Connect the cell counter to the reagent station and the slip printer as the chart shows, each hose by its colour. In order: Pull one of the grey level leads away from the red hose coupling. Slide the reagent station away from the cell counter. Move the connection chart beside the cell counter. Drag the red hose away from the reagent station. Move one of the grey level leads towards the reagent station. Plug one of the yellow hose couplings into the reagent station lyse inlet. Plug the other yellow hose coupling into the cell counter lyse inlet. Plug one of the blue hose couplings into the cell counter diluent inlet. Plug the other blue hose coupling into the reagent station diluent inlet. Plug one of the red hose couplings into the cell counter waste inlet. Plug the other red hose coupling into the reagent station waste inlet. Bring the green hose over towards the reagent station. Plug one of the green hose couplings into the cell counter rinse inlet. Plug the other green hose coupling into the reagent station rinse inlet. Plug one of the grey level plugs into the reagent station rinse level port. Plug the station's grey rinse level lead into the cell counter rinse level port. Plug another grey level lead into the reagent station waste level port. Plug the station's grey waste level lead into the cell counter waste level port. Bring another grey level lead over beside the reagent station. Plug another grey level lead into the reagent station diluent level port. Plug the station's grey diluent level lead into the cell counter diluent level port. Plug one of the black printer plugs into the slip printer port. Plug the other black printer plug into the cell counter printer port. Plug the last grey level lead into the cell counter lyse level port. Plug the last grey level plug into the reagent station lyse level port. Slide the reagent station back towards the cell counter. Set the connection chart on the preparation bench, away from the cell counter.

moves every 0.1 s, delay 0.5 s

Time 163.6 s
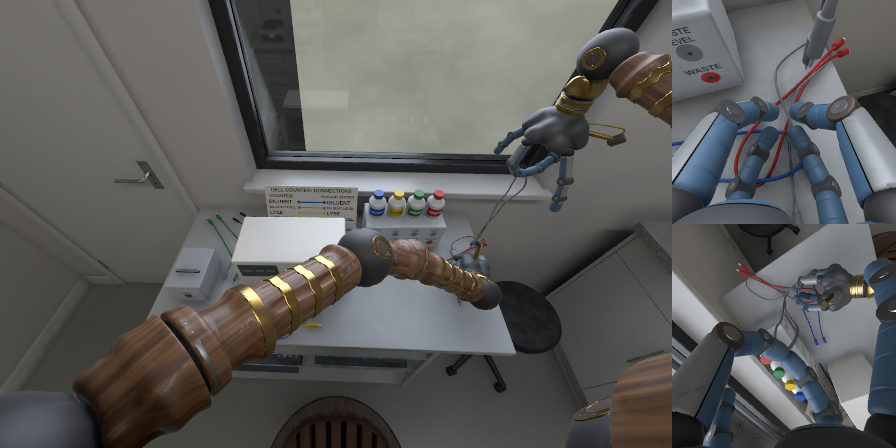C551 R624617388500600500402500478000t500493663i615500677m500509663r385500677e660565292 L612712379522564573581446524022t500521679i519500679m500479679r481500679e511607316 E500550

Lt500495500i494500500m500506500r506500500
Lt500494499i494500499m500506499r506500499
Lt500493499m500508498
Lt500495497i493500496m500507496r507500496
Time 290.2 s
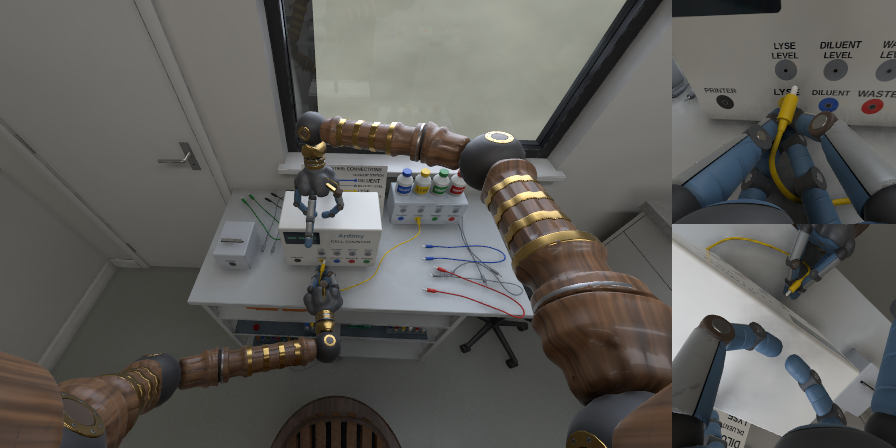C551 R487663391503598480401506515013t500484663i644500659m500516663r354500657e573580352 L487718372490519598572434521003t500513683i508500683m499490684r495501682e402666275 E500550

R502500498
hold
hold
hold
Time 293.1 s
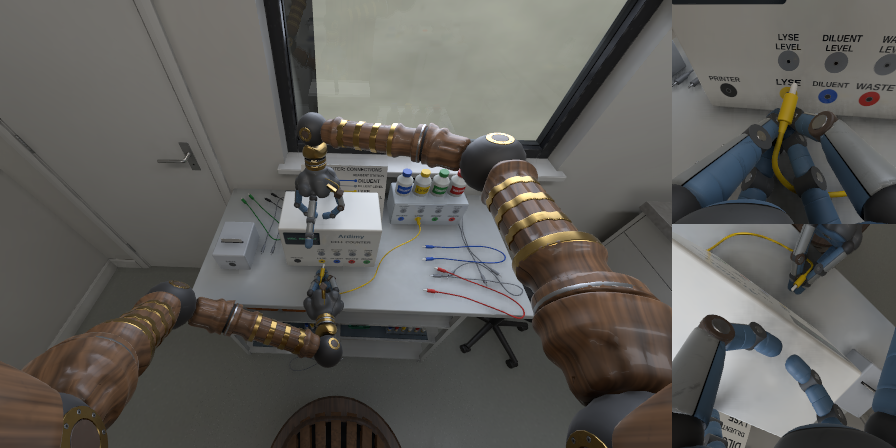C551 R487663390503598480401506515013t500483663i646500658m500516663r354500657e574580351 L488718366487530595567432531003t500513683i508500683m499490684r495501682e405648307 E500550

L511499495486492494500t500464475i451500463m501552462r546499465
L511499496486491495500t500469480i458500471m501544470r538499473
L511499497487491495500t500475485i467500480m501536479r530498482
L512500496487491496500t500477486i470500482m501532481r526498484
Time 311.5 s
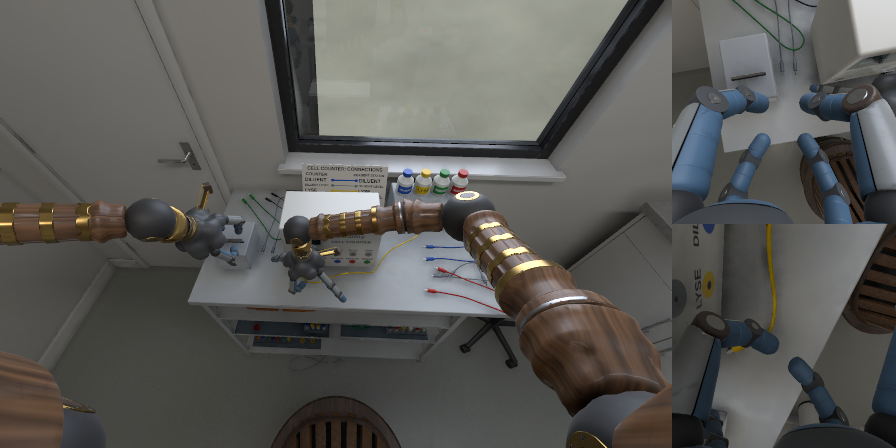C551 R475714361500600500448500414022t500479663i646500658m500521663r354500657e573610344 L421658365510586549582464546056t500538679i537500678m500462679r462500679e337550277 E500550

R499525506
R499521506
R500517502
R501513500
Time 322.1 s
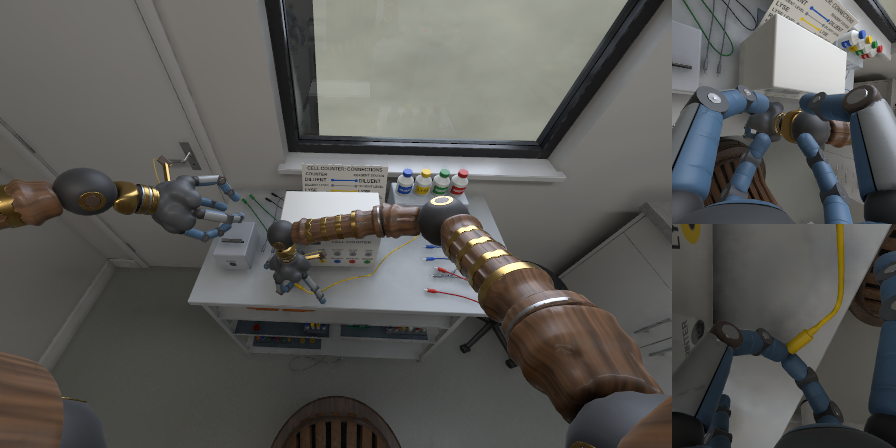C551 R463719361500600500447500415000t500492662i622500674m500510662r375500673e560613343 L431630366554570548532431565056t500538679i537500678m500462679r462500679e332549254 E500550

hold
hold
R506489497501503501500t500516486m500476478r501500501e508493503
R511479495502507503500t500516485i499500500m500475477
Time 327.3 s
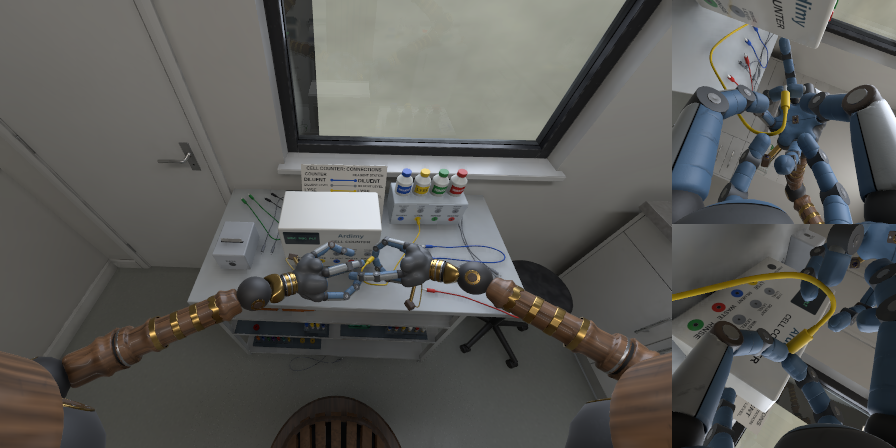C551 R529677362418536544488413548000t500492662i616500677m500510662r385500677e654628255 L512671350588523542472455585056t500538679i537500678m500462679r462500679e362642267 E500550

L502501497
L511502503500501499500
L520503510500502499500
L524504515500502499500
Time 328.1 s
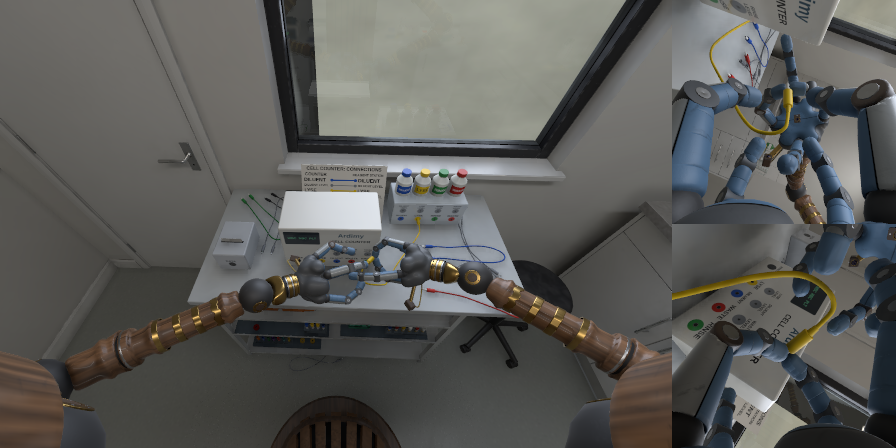C551 R529677362418536544488413548000t500492662i616500677m500510662r385500677e654628256 L516672351589523541472456585075t500548679i548500678m500452679r453500679e366644271 E500550

hold
hold
hold
L500500499t500494500i495500500m500505500r506500500
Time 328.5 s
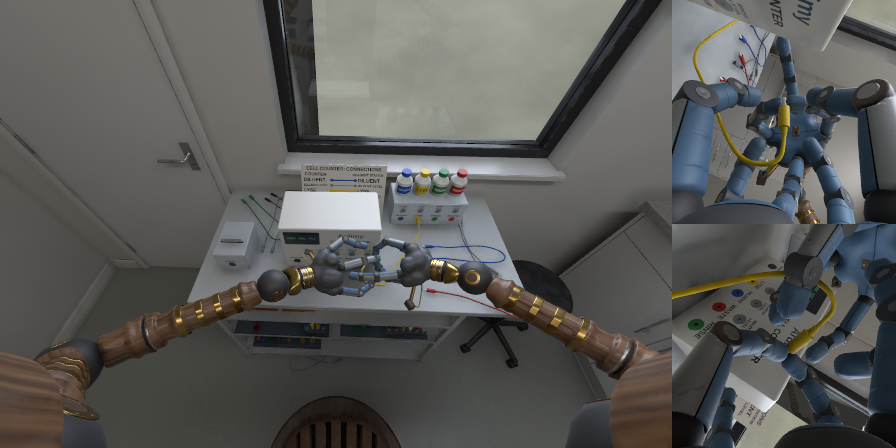C551 R529677362418536544488413548000t500492662i616500677m500510663r385500677e654628254 L523673355589522539473456586076t500548679i548500678m500452679r452500679e370646276 E500550

L500500498500501500500t500489500i490500500m500511500r511500500
L500500498t500488500i489500500m500512500r512500500
Lt500488500i489500500m500512500r513500500
Lt500489500i489500500m500512500r512500500
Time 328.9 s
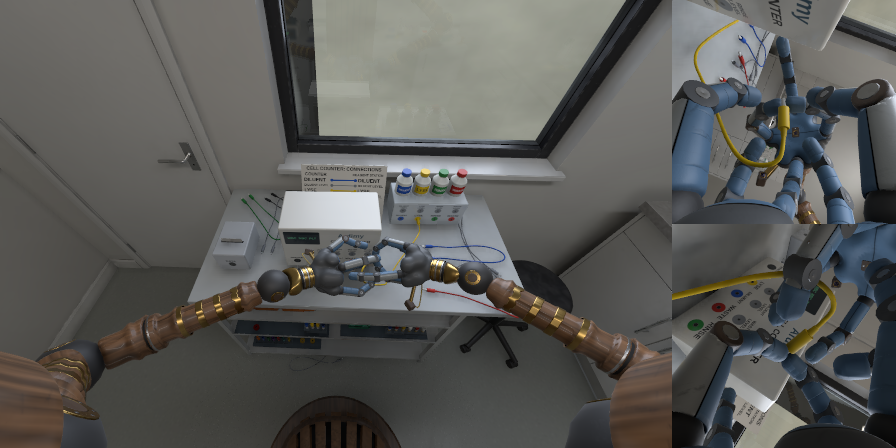C551 R529677362418536544488413548000t500492662i616500677m500510663r385500677e654628255 L523673356589522540473456586076t500548679i548500678m500452679r452500679e371647276 E500550

Lt500495500i489500500m500505500r506500500
Lt500495500i495500500m500505500r506500500
Lt500498500i496500500m500504500
Lt500492497i492500496m500511495r511500495
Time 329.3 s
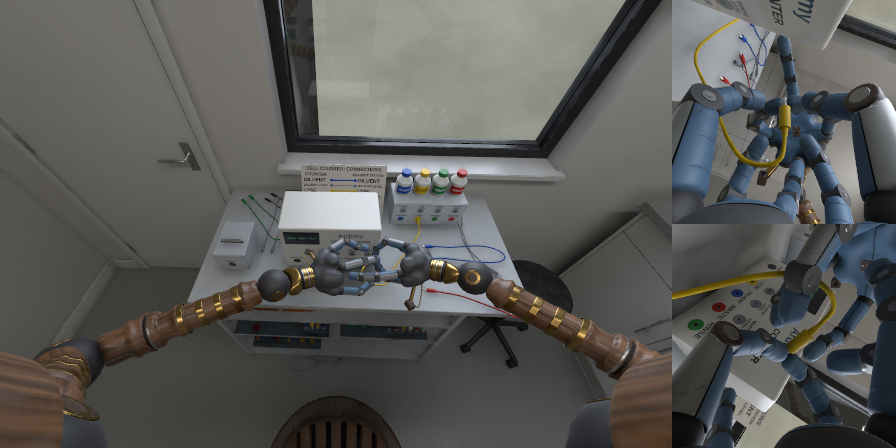C551 R529677362418536544488413548000t500492662i616500677m500510663r385500677e654628255 L524674355590522539474456586055t500537679i539500679m500462679r462500679e370646277 E500550

L498499499t500499500i498500500m500502500r501500499
Lr499500500
hold
hold
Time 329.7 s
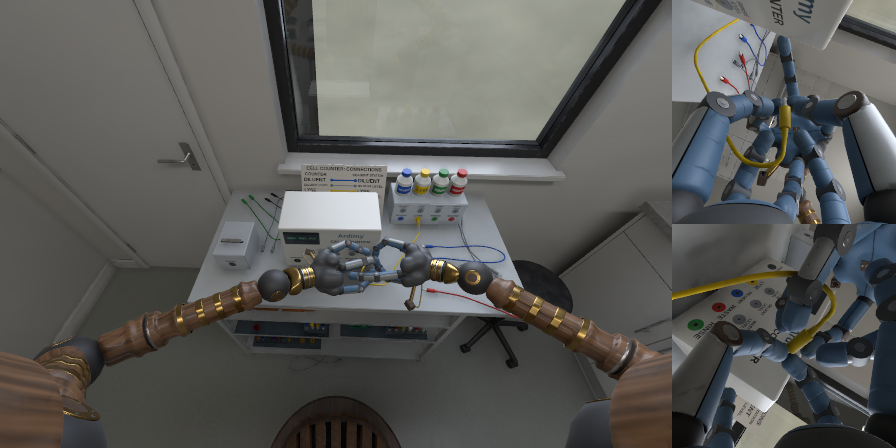C551 R529677362418536544488413548000t500492662i616500677m500510663r385500677e654628255 L524674355589522539474456586038t500528679i529500679m500470679r471500679e370646277 E500550

hold
hold
L500499498t500495500i496500500m500505500r504500500
hold
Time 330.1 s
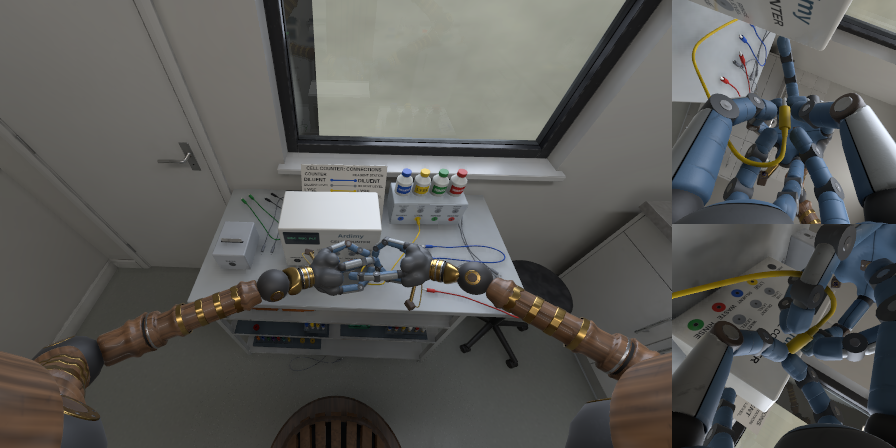C551 R529677362418536544488413548000t500492662i616500677m500510663r385500677e654628255 L523673355589522539474456586032t500526679i526500678m500474679r475500678e370645277 E500550

L500499498t500495500i495500500m500506500r504500500
Lt500495500i495500500m500506500r505500500
Lt500495500i495500500m500506500
Lt500495500i495500500m500506500r505500500
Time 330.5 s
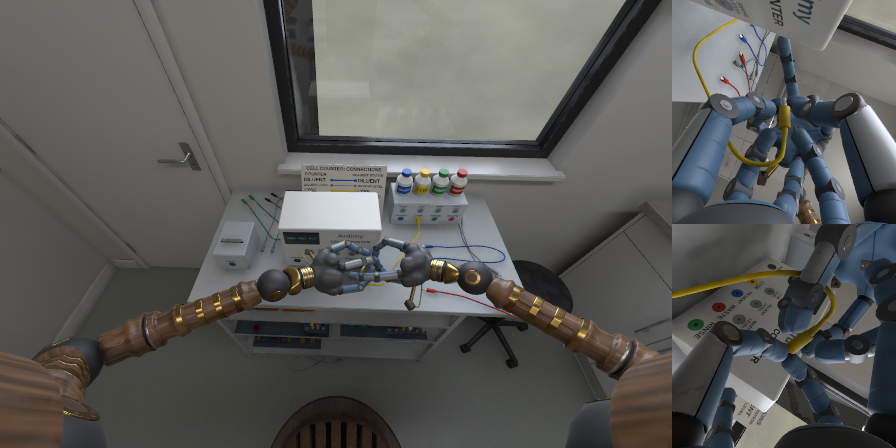C551 R529677362418536544488413548000t500492662i616500677m500510663r385500677e654628255 L523674355589522539474456586033t500526679i526500679m500473679r474500679e370646277 E500550

Lt500499499i495500500m500506499r505500500
Lt500500499i495500500m500506499r505500500
Li499500500m500506499r505500500
Lm500501500r506500500
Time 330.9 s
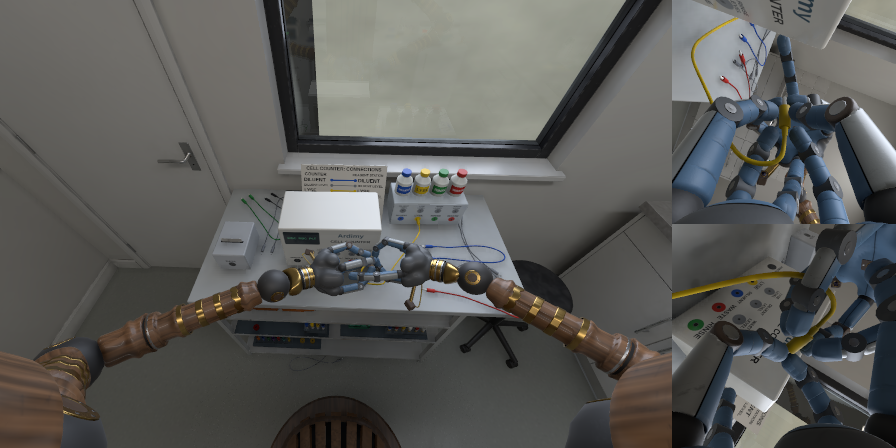C551 R529677362418536544488413548000t500492662i616500677m500510663r385500677e654628255 L524673355589522539474456586020t500520679i521500679m500480679r479500679e370646277 E500550

Lt500496498i494499497m500505497r505500497
Rt500516485m501475476 Lt500492497i488499494m500510494r510500494
Rt500508493m500487490 Lt500492496i487499493m500512493r511500492
Rt500499500m500499500 Lr510500494
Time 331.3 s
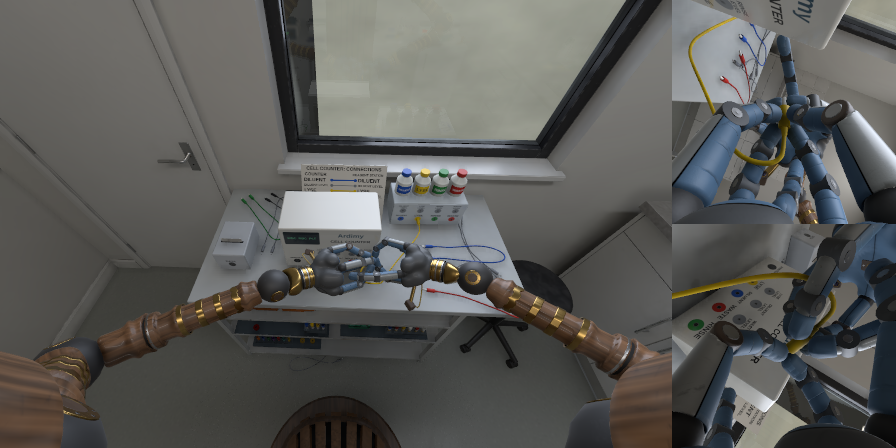C551 R529677362418536544488413548000t500492662i616500677m500510662r385500677e654628255 L523673355589522539474456586014t500519679i517501680m500485679r484500679e370646277 E500550

R500500500m500501500 Li488500494r510500494
Rt500498500m500502500
Rt500498500m500503500
Rt500496500m500504500
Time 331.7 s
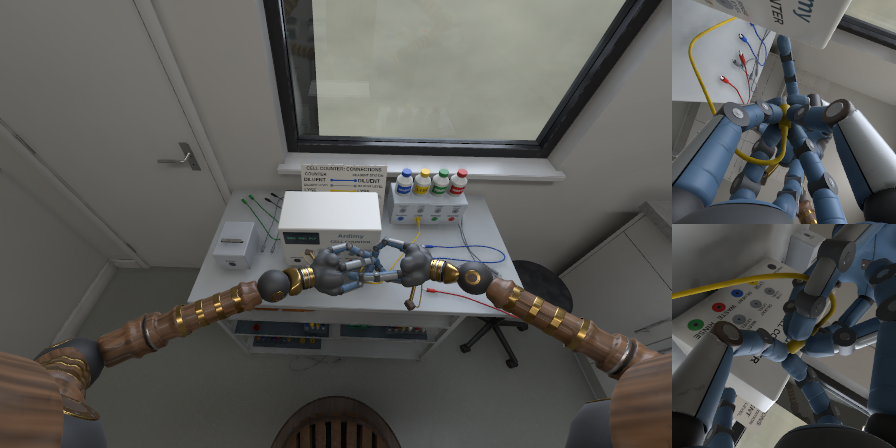C551 R529677362418536544488413548000t500492662i616500677m500510663r385500677e654628255 L524673355589522539474456586011t500517679i516500679m500487679r485500679e370646277 E500550

Rt500493500i514500493m500506500r486500493
Ri517500491r483500491
Rt500497500i520500488m500502500r483500490
Ri516500489r484500489
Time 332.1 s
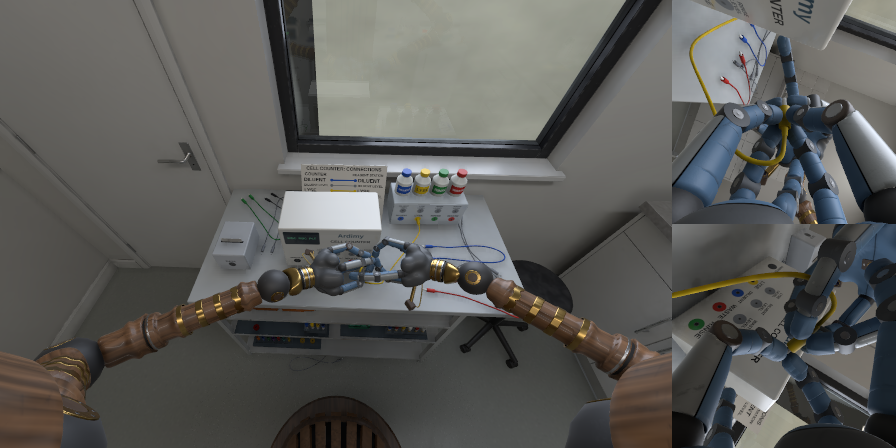C551 R529677362418536544488413548001t500490662i616500677m500512662r385500677e654628255 L523673355589522539474456586010t500517678i516500679m500487678r486500678e370646277 E500550

Ri514500490r486500489
R500499500r489500491
R503500502i505500495r493500494
R507501503
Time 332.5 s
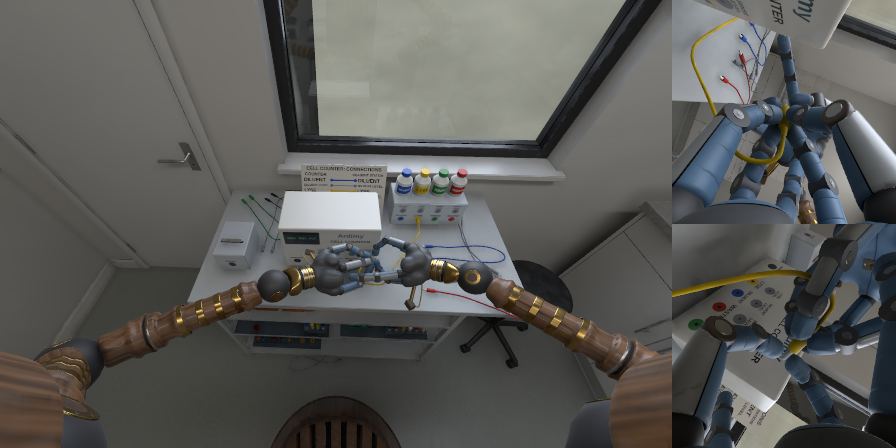C551 R529677362418536544488413548013t500484662i629500670m500517662r372500671e654628255 L524673355589522539474456586010t500517678i516500679m501487678r486500678e370646277 E500550

R506500502
Ri502500499
L496495499502499503500
L491487499506497508500e508518473
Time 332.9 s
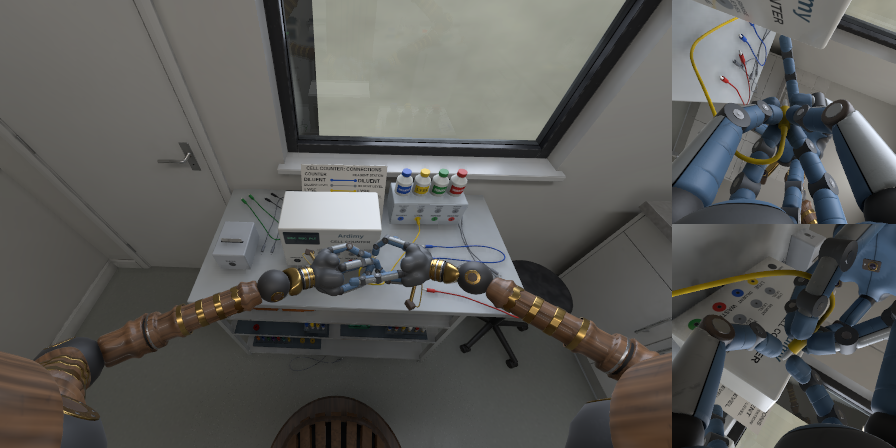C551 R529677363418536544488413548013t500484662i644500659m500517662r357500660e654629255 L524673355589522539474456586010t500517678i516500679m501487678r486500678e370646277 E500550

R499499499 L488484499509496512500e511521468
L486485500510496514500e510516475
R506497496 L485489502511496515500t500492496i486500492m499513493r511500494e508510484
R515493491 L484493502510496515500t500491495i484500491m499514492r513500493e506507489
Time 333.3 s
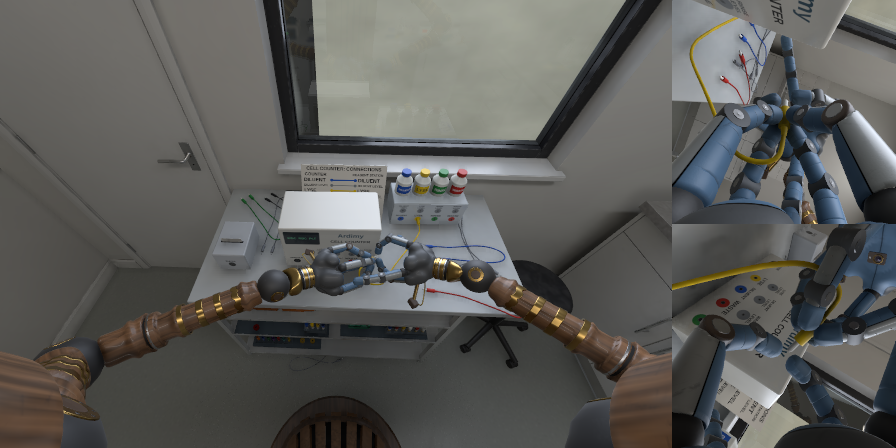C551 R531678364418536544488413548013t500484662i647500657m500517662r354500657e653630253 L523673355589523539474455586010t500517678i516500679m501487678r486500678e370647275 E500550

R513490493498500497500 L485496501509497514500t500490495m499515492r513500492e505506492
R501488500496499493500e518466528 L487497500508498513500
R491487507495499489500e514464543 L488497501508497512500t500492496i486500493m500512494r511500494
R485488511494499487500e504476545 L488498502508497512500t500493496i488500493m500510494r509500495
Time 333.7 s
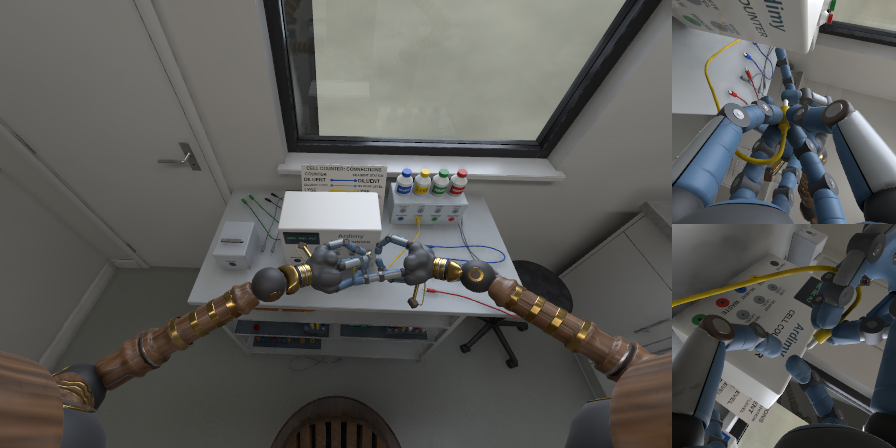C551 R531677364418536544488413548013t500484662i646500658m500517662r354500657e653629253 L518668356582533548479440577010t500517678i516500679m501487678r486500678e374654264 E500550

R483490511494499485500e494494540 L487498501508497514500t500493497i488500494
R483492511493500484500e488500542 L487498500509497515500
R484492511492500484500e487492550 L487498499509497515500t500492496i487500493m500512494r510500495
R484492511492499484500i502500498 L487500500509498516500
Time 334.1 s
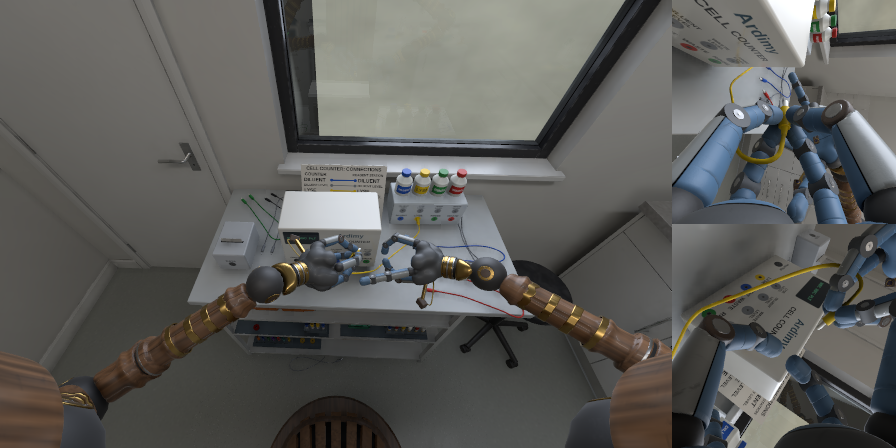C551 R535673363420543542482416551013t500484662i646500658m500517662r354500657e659618260 L511666358572542556490427567009t500517678i515500679m500488678r487500678e376656261 E500550

R483493512492500484500i501504499 L488503500509498516500t500491495i485500492m500512493r511499494
R483492513491502484500i501508499 L490505499509497516500t500490495i484500491m500514492r512498493
R482491513490503484500i498512502 L492507497510497517500t500489494i483500490r513497492e510506503
R481490513489505484500i501517499 L494509495510497518500e512508502
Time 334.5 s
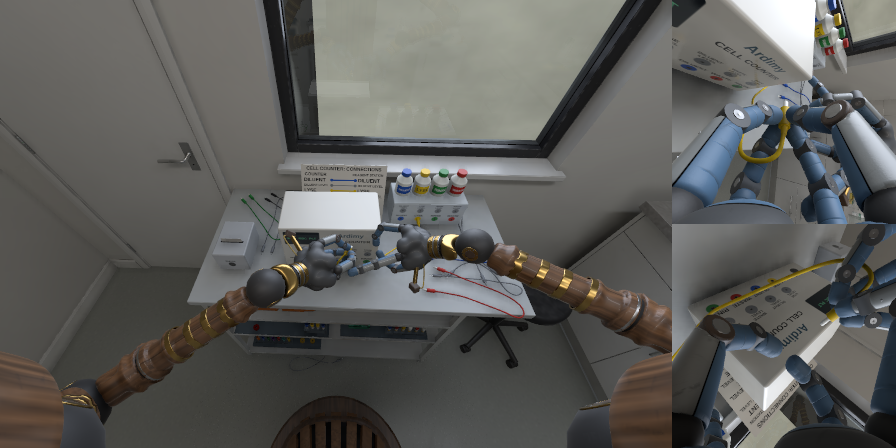C551 R529670367432564536463428559013t500484662i646498657m500517662r354500657e656614279 L505666358559548565504418557010t500517679i516500679m500488678r487501678e377657260 E500550

R480490514488506485500i497521503 L495512494510497518500e513508503
R479489517487508485500i508524494 L497515492510497519500r506493495e513508504
R479487519486510486500i500529501 L500519491511498520500m502507496e514508504
R476485520485511487500i511535492 L502520490511498520500t500498500i502502502m502494504r495493504
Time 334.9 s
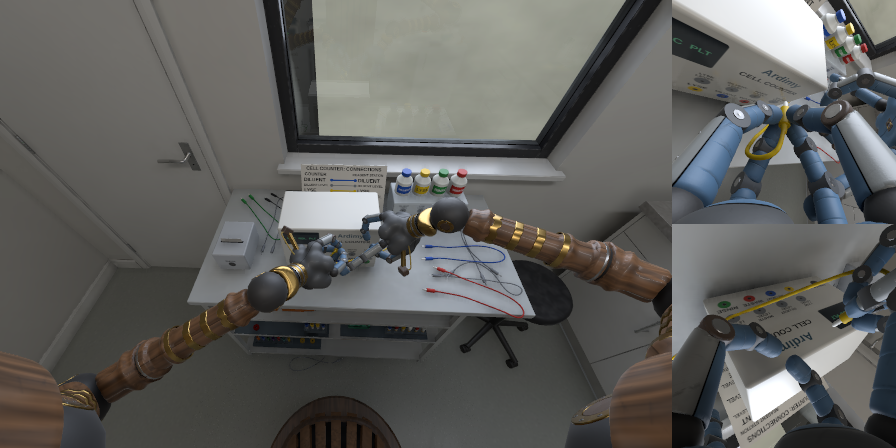C551 R524669371449582526443445561013t500484662i646486657m500517662r354500657e647602303 L499667360546552572521415548008t500517679i517498680m500489678r490505677e377656263 E500550

R472485521484514488500i515538489 L505521489511498520500t500494499i499501502m502499503r500493504e514505514
R467489518485514489500i529539480 L504519494512497520500t500494500m502504501r499497505e515502524
R463488522489512491500i522526482 L506523494510497521500t500492499i495500500m501508499r503498503e519505524
R454481529491515496500i525533482 L510527490509498524500t500491499i494500500r502499500e527511519
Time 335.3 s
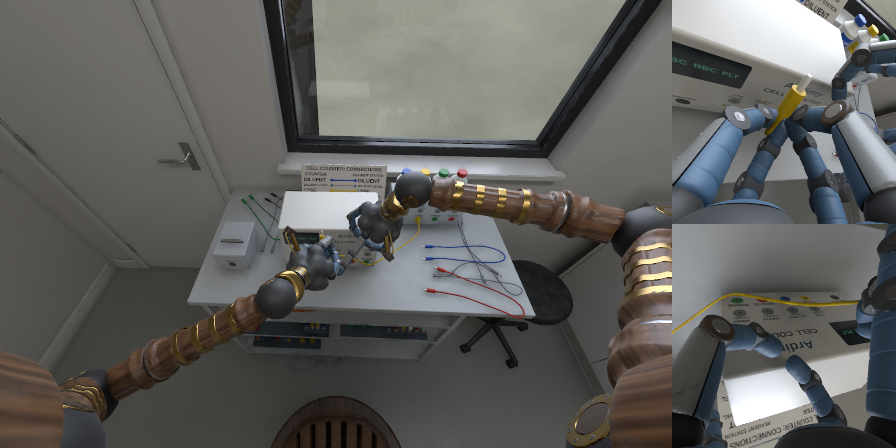C551 R519669374470594518428465560013t500484662i636475663m500517662r354500657e635592321 L493669362532553578537417542004t500518679i512498677m498495675r495507675e379657265 E500550

R453484522i538539475 L510521494509498523500t500494498i496500499m500508496r501500497e530514515
R478496511i520505484 L503511500505497515500t500492496i493500496m500514493r506501494
R497500502497507501500i503490499 Li492500495m500513493r506500495
Ri499487503
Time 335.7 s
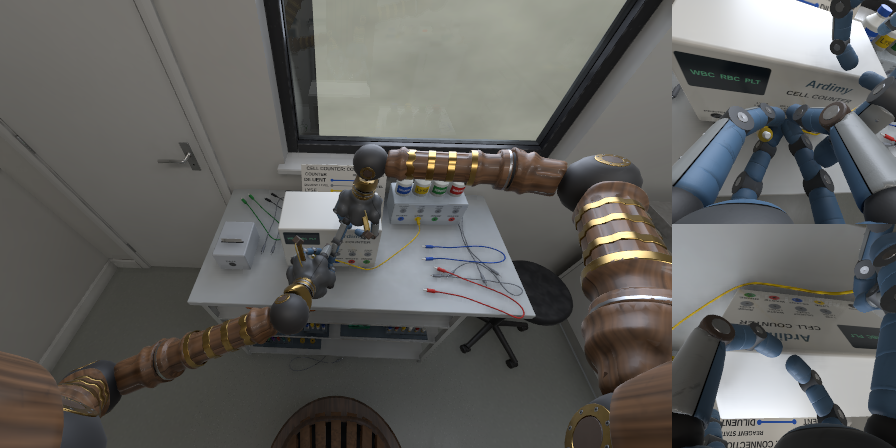C551 R511667383496600507420492559013t500484662i620476672m500517662r354500657e608579342 L488676362516549586555424534009t500515681i512500680m500486682r494501680e380655271 E500550

Ri498491503 Lm500512494
Ri498495503 Lt500494496r506501496
Ri499498501 Lm501511494
R501499499500499500500 L499501499499500499500
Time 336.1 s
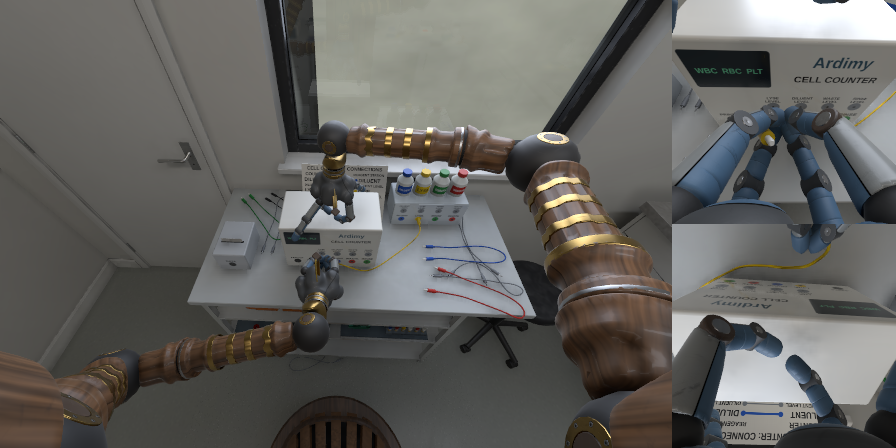C551 R497662391498600501426498568013t500484662i646514655m500517662r354500657e594577347 L491683360504544590570434529007t500513681i510500680m500486682r492499680e387658274 E500550

R507496496500493500500 L498506499495501494500r505501497
R514492493500489500500i502500498 L496510498491501489500t500494497
R517491491501487500500 L495510498488501487500
R516491492501486500500 L496509498488501486500m501510495r505502497e484493490
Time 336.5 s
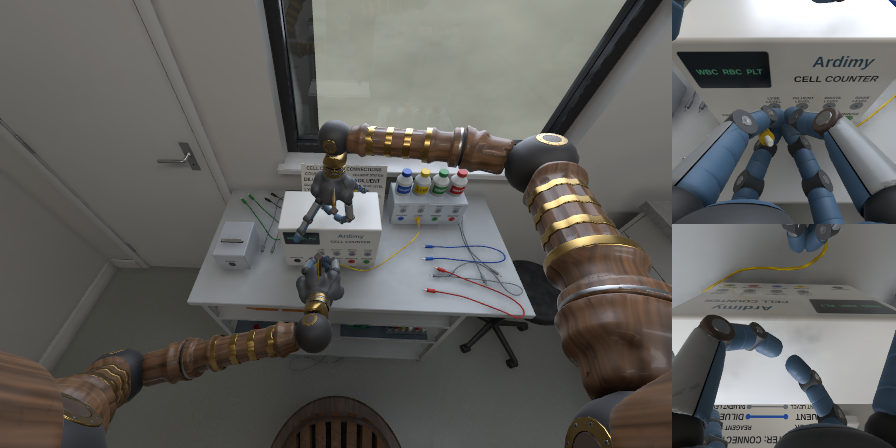C551 R497662391498600500429498570013t500484662i647500657m500517662r354500657e593578348 L491683360503544590571436529006t500513681i510500680m501487682r492499680e387659275 E500550

R516492493500487499500 L496509499488501486500i493500497e485493490
R516492492500487499500 L496509499488501487500t500494497e485492492
R516492492500487499500 L496508499487501487500e485491495
R515492492500487500500 L496508499487501487500t500495497i494500496m502509495r504501497e486491496
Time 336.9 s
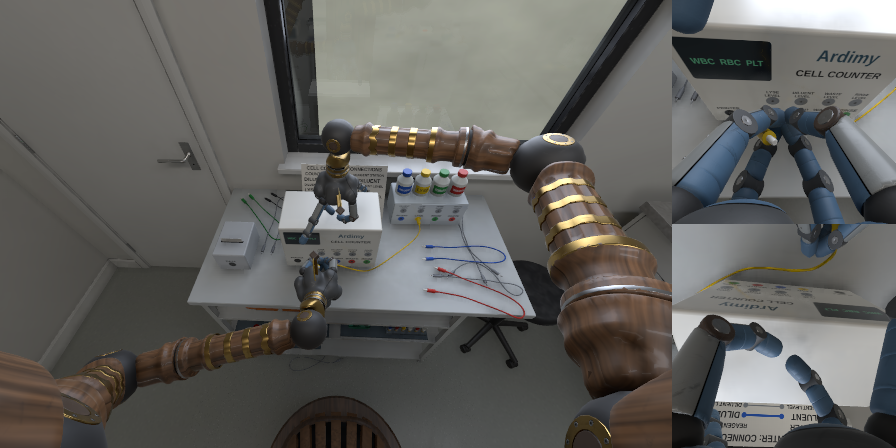C551 R501660389498600500421498561013t500484662i644500660m500517662r354500657e599577346 L490687360509551585564431535006t500513680i510500680m501487682r492500679e382656272 E500550

R516491493500487500500 L496508499487501488500e486491497
R516491493500487499500 L496508499487500488500
R516492492500487499500 L497507499487500488500t500495497
R516492492499487500500e512494494 L496507500487500488500
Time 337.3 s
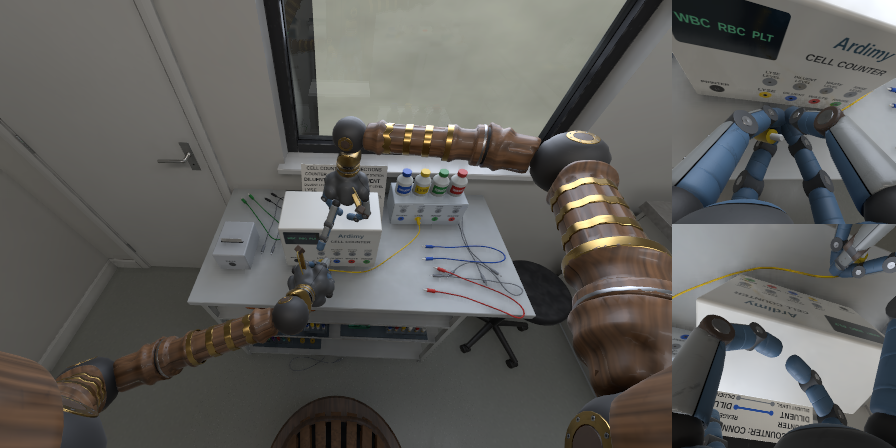C551 R508657386498600501410498544013t500484662i644500659m500517662r354500657e605574344 L489692359522563575550427547006t500513680i510500680m501487682r492500679e376653268 E500550

R516492492499487500500e512491494 L496508500487500488500t500495497
R516492492500487499500e511492494 L496508499486500488500r504500498
R516492493500487499500 L496509499486500488500i494500497m502508495
R516491493500487500500 L496508499486500489500
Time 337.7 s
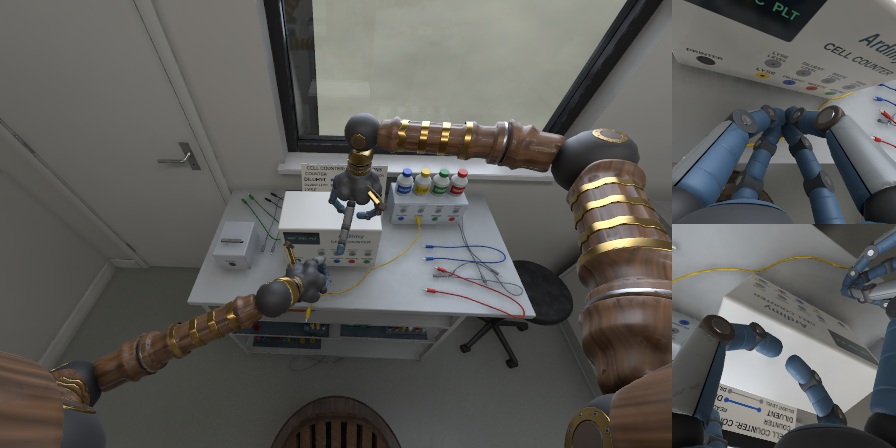C551 R515653383499600501403499524013t500484662i644500659m500517662r354500657e612571341 L487696359535571561536430561006t500513680i510501679m501487681r492500679e370649267 E500550

R516492492500487500500 L496509499486500489500e489485513
R515492493500488499500 L496509499486500489500t500496497e489485514
R509496495500493499500 L495510498486500489500e490482517
L495510499486500489500r503500497e492482518
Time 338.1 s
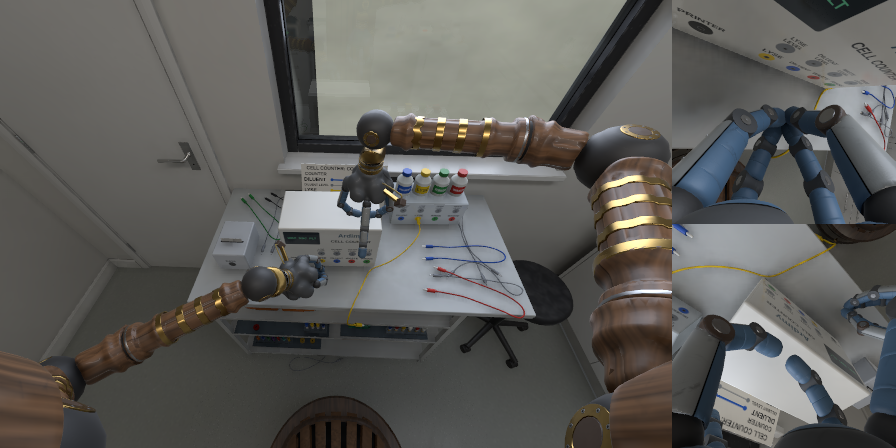C551 R522650380499600500400499504013t500484662i644500659m500517662r354500657e618568338 L486700358548574547523438575006t500514680i510501679m501487681r492500679e365643268 E500550

L493511500485501490500i494500497e495485517
L491514499486501491500m501508496r503500498e499491513
L487519497492500494500e500498502
L482524495497500498500t500499499i497500499m501502498r498500501
